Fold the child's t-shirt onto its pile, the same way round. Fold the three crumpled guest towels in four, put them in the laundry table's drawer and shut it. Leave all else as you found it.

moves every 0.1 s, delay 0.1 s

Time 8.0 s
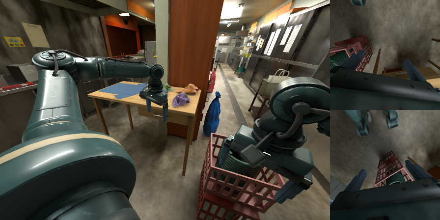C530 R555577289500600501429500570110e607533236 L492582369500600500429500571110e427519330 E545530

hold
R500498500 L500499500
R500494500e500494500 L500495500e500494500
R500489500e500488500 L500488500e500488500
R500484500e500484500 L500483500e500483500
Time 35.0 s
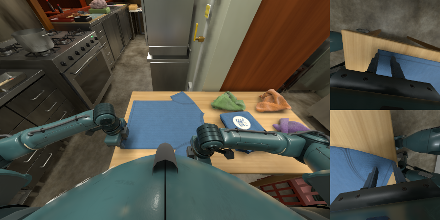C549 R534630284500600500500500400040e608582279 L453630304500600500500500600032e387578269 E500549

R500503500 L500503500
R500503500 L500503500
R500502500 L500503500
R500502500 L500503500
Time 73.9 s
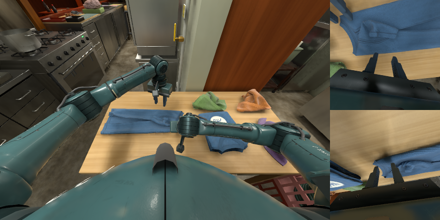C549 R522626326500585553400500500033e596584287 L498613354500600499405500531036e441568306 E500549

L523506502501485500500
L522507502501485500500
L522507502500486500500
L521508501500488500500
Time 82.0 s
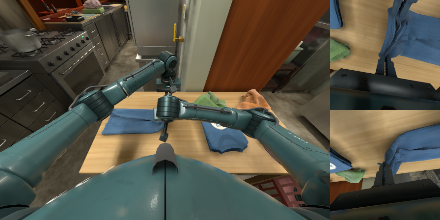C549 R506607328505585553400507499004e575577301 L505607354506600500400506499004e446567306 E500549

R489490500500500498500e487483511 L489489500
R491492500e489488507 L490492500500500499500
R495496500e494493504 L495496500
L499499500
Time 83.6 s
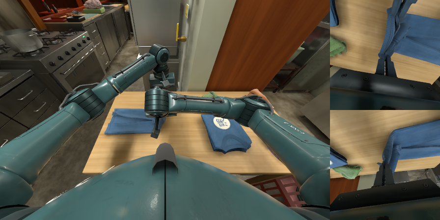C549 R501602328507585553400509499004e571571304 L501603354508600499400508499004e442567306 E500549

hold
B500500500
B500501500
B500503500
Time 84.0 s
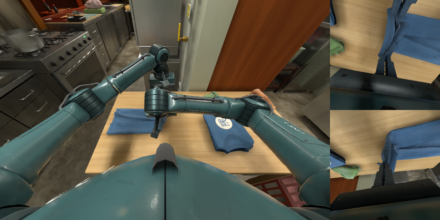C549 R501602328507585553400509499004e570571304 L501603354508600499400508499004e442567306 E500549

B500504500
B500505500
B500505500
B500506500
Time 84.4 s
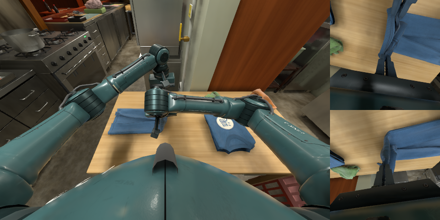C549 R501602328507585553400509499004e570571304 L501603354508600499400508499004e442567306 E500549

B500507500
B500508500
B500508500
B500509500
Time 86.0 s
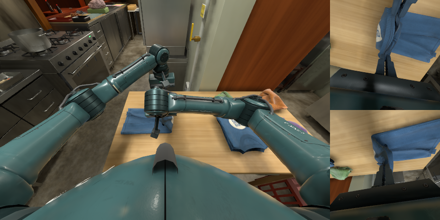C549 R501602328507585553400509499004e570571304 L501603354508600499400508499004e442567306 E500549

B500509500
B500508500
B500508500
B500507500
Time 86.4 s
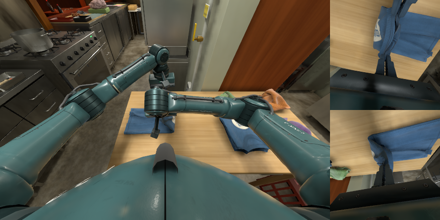C549 R501602328507585553400509499004e570571304 L501603354508600499400508499004e442567306 E500549

B500506500
B500506500
B500505500
B500504500
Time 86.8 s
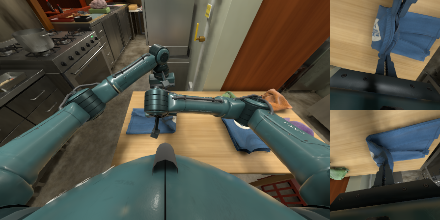C549 R501602328507585553400509499004e570571304 L501603354508600499400508499004e442567306 E500549

B500503500
B500503500
hold
hold
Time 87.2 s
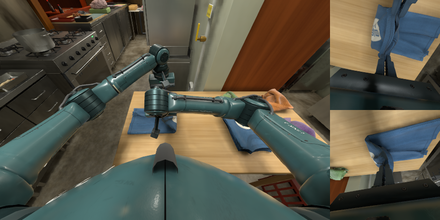C549 R501602328507585553400509499004e570571304 L501603354508600499400508499004e442567306 E500549

hold
hold
hold
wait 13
R496500500 L496500500500500499500
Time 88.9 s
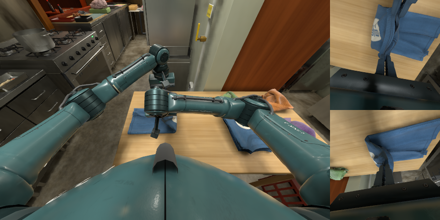C549 R501602328507585553400509499004e570571304 L501603354508600499400508499004e442567306 E500549

R491501500500500499500e491493504 L491501500500500498500
R488502500e489490505 L488502500500500498500
R488502500500500499500e488490505 L487503500500500498500
R487502499500500499500e486489505 L487503500500500497500
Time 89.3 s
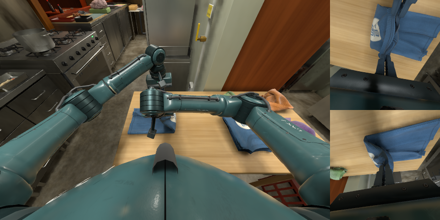C549 R497603328508585553401510499004e566568306 L497603354510599500401510499004e437568305 E500549

R485503499e485486505 L486504500500500497500
R484504500500500499500e484485505 L484504500500500497500
R485505500500500499500e483486504 L484505499500500497500
R484505500500500499500e482492502 L484506500500500496500
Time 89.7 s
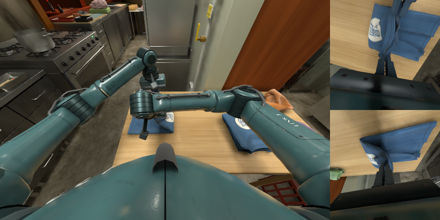C549 R490604328510584553401512499004e559562308 L490605354515599500401515499004e429571303 E500549

R483506499500500499500 L484506500500500496500
R484507499500500498500 L484508500500500497500
R484507500 L484508500500500497500
R484508500500500499500 L484509500500500497500
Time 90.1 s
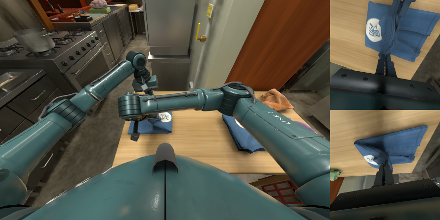C549 R483607328512584553401514499004e550562308 L483608354520598500402520499004e422574300 E500549

R484510499500500498500 L484510500500500497500
R485512499 L485512500500500497500
R486513500500500498500 L486512500500500497500
R486513500 L486513500500500497500
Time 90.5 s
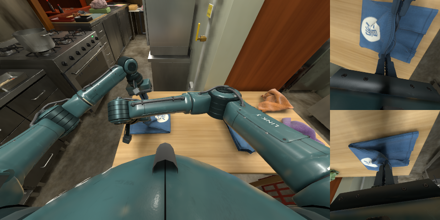C549 R476612328514584553401516500004e543564305 L476613354525597500403525499004e417577296 E500549

R486512499500500499500 L486513500500500497500
R488512499500500498500 L488513500500500497500
R489512500 L489512501500500497500
R490512500 L490513500500500498500
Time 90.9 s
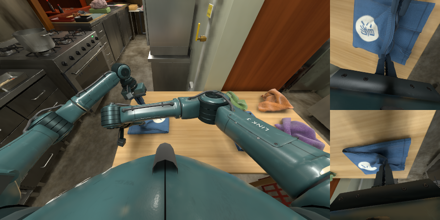C549 R471617327516584553402519500004e536567303 L470618354530596500404530499004e413580292 E500549

R491512499500499499500 L491512500500500498500
R492511499 L492511500500500498500
R492510499 L493510500500500498500
R493509500 L494510500
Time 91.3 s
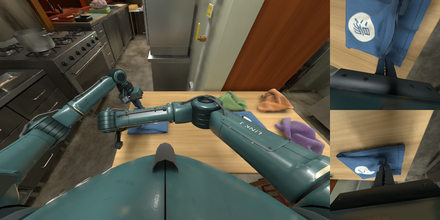C549 R467622327516583553402520499004e532569300 L467623354533594500406533500004e410582290 E500549

R495507500500500499500 L495508500500500499500
R497504499 L497504500
hold
hold
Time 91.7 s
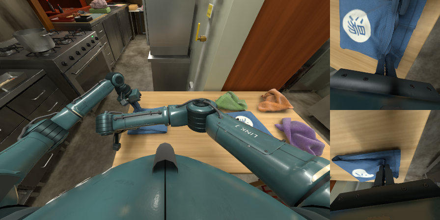C549 R465625327517583553402521499004e530569299 L465626354534594500406534500004e410583289 E500549

hold
hold
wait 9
R499500500500501501510 L499501500500500501503
R498501500500501502508 L497501500500500502508
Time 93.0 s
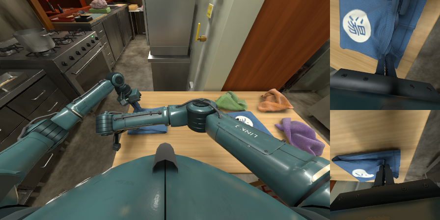C549 R465625327517583553402520500012e530570299 L465626354533594500406533500005e410583289 E500549

R497501500501500502500 L497500500500500503500
R497500500501500503507 L496500501501500504508
R496500500500500503500 L496500501501500504500
R496500501500500503511 L496500500500500504507
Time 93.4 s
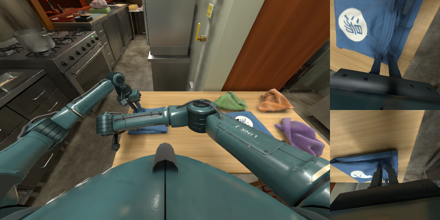C549 R463625327514584553401516500020e530570299 L463626354528596501404528500020e410582289 E500549

R496500501500500504500 L496500500500500504500
R497500500500500503505 L496500500500500504504
R497500500500500502500 L497500500500500504500
R497500499500500502500 L498500500500500503500
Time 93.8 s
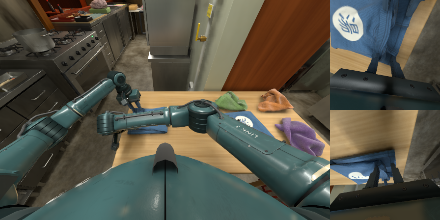C549 R462625327510584553401512500032e531571299 L461626354522597501403522500032e410581290 E500549

R498500500500500502500
hold
R500500500
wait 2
R500501500500500501500 L500500500500500502500
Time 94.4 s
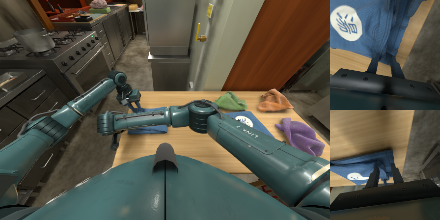C549 R461625327509584553401510500032e531571299 L461626354521598501402521500032e410581290 E500549

R499501500500500502500 L499501500500500503500
R498500500500500503500 L499500500500500503500
R497500500500500503500 L499500500500500504503
R496500500500500504500 L499500500500500505500
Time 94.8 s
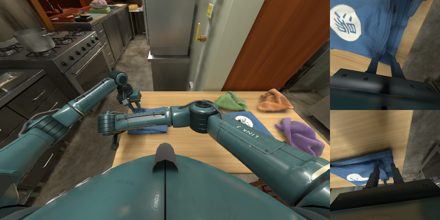C549 R461625327506584553400507500032e532571299 L461626354517599501401517500032e411580291 E500549

R496500500500500504503 L497501499500500505500
R495501500500500504500 L496500499500500505497
R494501499500500505500 L496500500500500505500
R493500499500500505500 L496500501500500506500
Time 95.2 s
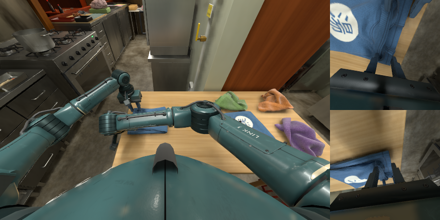C549 R458626327500585553400500500035e533573299 L459626354509600501400509500031e412579292 E500549

R493500500500500505500 L494501500499500506504
R492501500500500505500 L493501500499500506500
R491501500500500505500 L493501500500500506500
R488501500500499505500 L492500500500500506500
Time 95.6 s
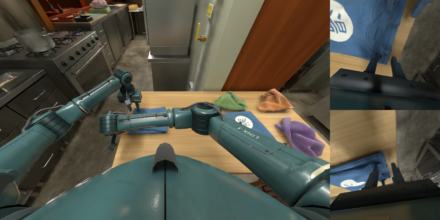C549 R455626327494584553400493500035e533574299 L457627354500600499400500500036e413578293 E500549

R486501500500500505500 L491500500500500507500
R485501500500500505500 L488501500500500506500
R485501500500500505500 L485502500500500506500
R487500500500500506500 L482502500500500506500
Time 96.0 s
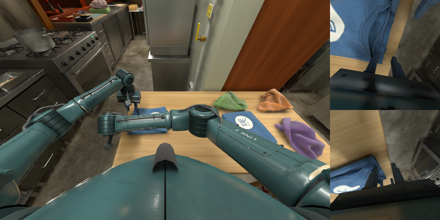C549 R449626327487584553401485500035e530575297 L452627354491600500400491500036e412577294 E500549

R491500500500500505500 L482501500500500505500e493494499
R495498500 L487500500500500504500
R498495500500500501500 L493498500
R499492500 L497495500
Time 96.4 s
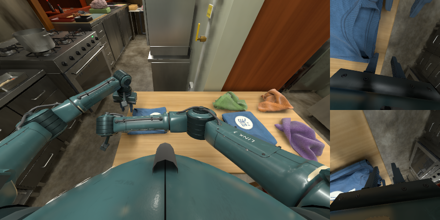C549 R445626327483583553402480500035e530575297 L446628354484599499401484500036e410576293 E500549

R500490500 L499491500
R500489500 L500488500500500499500
R500489500 L500487500500500498500
R500489500e500492504 L500487500
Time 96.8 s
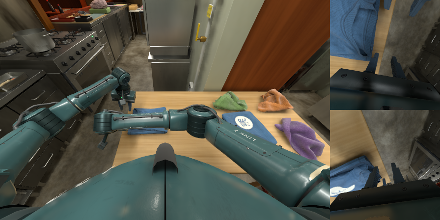C549 R445621327482583553402479500035e530574297 L445623354485599500401485500036e409574293 E500549

R500490500 L499488500
R500494500 L499493500
L500498500
hold
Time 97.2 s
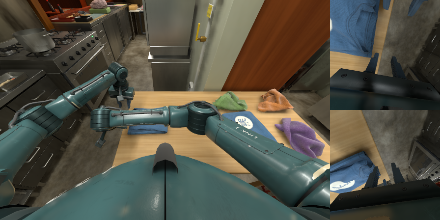C549 R445618327483583553402479500035e530571298 L445619354485599500401485500036e408573294 E500549

hold
R504500500500500499503 L504500500500500499503
R508500499500500497505 L509500500500500497505
R511501498500500496500 L512501500500500497500
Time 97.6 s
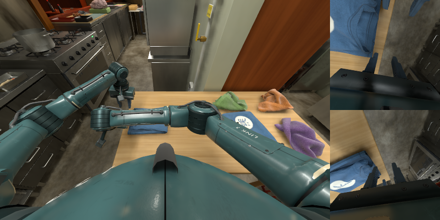C549 R447618327484583553402481500040e531571299 L447619354487599500401487500041e409573294 E500549

R512501498500499496503 L513501501500500497503
R512501498500499496500 L514501501500500497500
R513501498500500495503 L514501500500500496504
R513502499500501494500 L514501500500500496500
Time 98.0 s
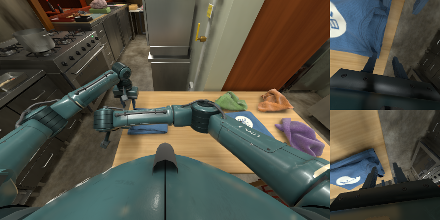C549 R452618326489584553401488499046e533571300 L453620354492600500400492500048e412574295 E500549

R513502499500500494504 L513502501500500496503
R512503499500500495500 L512502500500500496500
R511503499500500495500 L511503500500500496500
R510504499500500495500 L510504500501500497500
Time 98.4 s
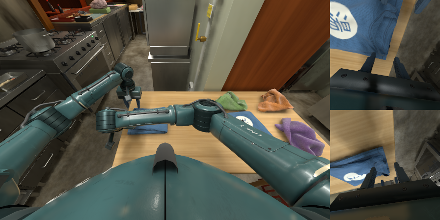C549 R458619325496585553400496499050e535571300 L458620354498600500400498500051e414576295 E500549

R508504500500500496500 L508505500500500498500
R507507501 L507507500
R507510501 L506510500
R506511501e505502501 L505511500
